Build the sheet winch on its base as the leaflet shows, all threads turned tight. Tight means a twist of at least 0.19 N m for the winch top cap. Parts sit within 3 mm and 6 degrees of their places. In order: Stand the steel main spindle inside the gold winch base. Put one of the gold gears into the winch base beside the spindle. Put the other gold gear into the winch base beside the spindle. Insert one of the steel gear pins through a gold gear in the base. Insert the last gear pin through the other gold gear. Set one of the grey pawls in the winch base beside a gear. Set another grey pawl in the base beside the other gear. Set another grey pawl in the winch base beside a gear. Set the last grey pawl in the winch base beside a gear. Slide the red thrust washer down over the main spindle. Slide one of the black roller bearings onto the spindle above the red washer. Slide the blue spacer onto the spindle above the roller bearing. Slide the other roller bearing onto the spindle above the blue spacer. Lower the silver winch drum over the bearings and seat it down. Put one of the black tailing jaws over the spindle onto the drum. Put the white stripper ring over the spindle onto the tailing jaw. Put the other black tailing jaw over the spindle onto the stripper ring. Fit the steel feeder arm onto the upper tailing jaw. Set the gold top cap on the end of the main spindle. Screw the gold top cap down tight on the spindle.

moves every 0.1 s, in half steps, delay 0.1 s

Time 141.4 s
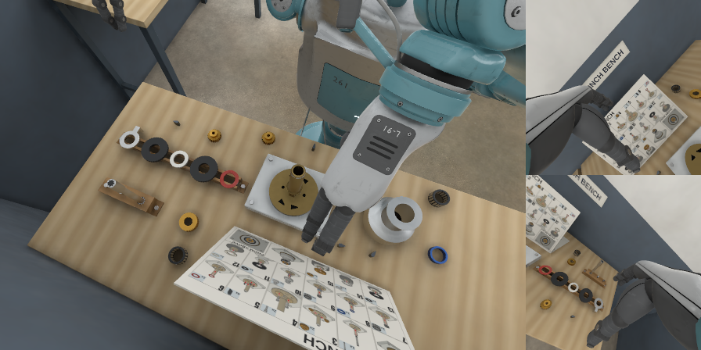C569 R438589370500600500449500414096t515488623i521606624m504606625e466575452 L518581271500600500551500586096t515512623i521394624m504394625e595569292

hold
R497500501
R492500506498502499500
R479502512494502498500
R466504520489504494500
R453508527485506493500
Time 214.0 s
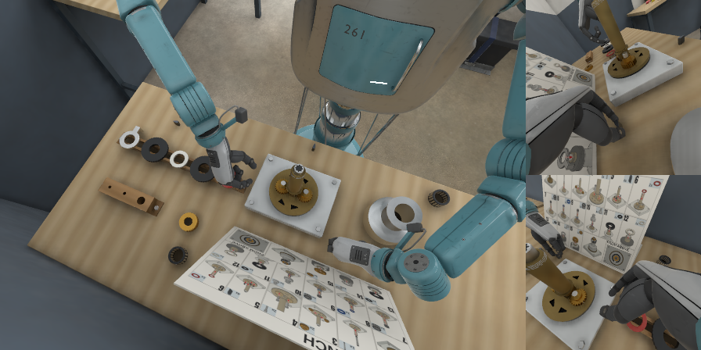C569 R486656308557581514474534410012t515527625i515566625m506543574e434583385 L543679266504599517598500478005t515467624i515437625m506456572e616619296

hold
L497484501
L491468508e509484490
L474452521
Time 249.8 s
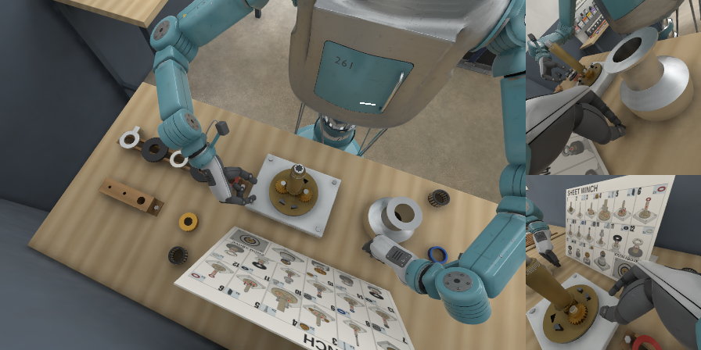C569 R487660299572569509492521403014t515527624i516567625m506544574e439629389 L563677261500600500572500431000t515465624i516447626m507456568e630630289

L515492492500450500500
L516498488502440501500
L516500488500434500500
L518500489500432500500
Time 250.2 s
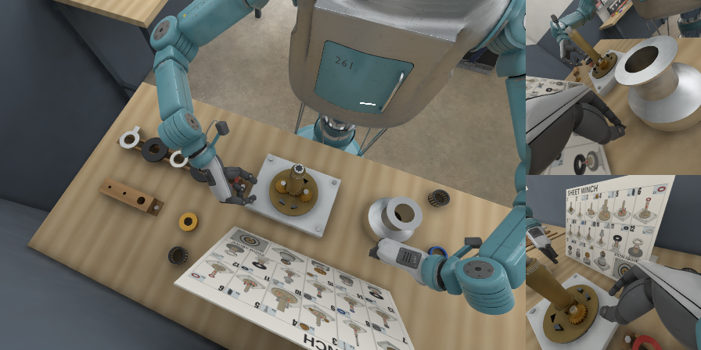C569 R487660299572569509492521403014t515527624i516567625m506544574e439629389 L566674260500600500591500459000t515465624i516447626m507456566e639631292

L518500489500432500500
L518500489500432500500e551492523
L516502490499432502500
L516502490499432502500
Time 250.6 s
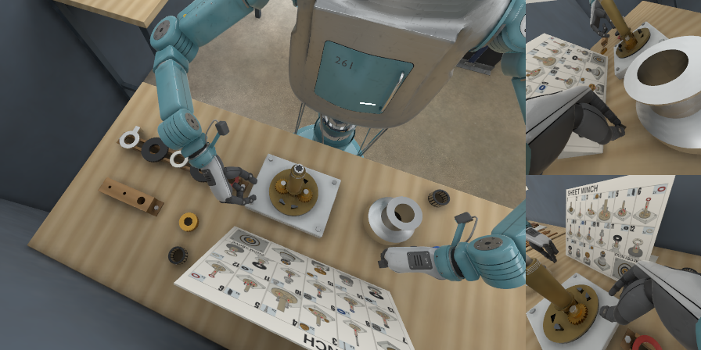C569 R487660299572569509492521403014t515527624i516567625m506544574e439630389 L569674257501600500600499501000t515465624i516447626m507456566e651631298

L518500489502432501500
L518500489502432501500
L518502489500432500500
L516502488500432500500
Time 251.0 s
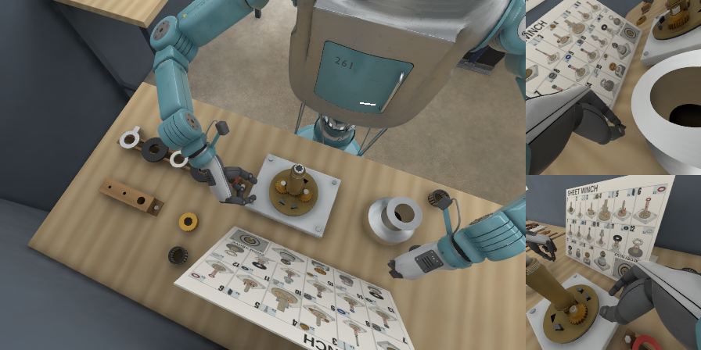C569 R487660299572569509492521403014t515527624i516567625m506544574e439630389 L573674255500600500584500554000t515465624i516447626m507456566e657631302

L516500488500430500500
L516500488500430500500
L516500488500432500500
L518502489500432500500
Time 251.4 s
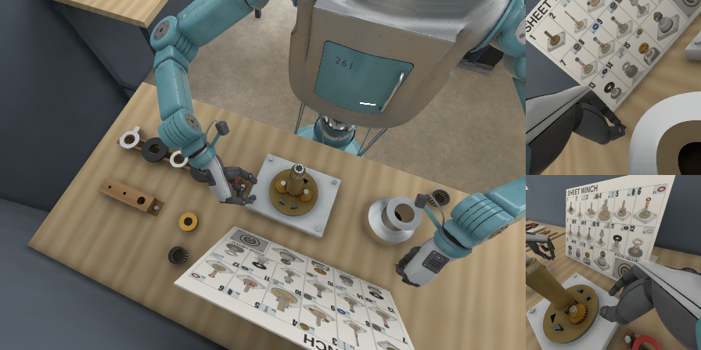C569 R487660299571569509492521403014t515527624i516567625m506544574e439630389 L576674253500600500554500584000t515465624i516447626m507456566e655635304

L516502490500436500500
L513500492500442500500
L511504493501454498500
L508512494499466497500
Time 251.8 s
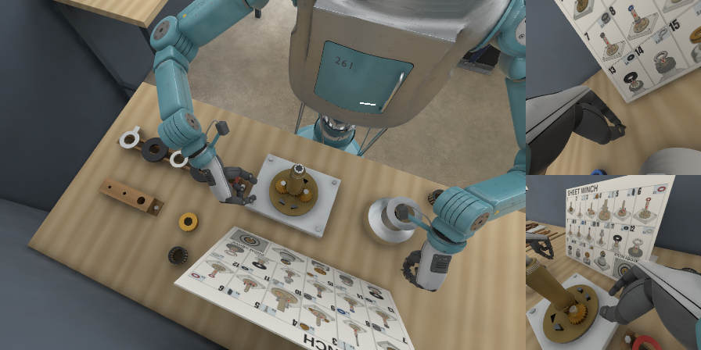C569 R487660299571569509492521403014t515527624i516567625m506544574e439630389 L580675251499600500509500600000t515465624i516447626m507456566e648641304

L505518497499480497500
L503518499
L500514500
hold
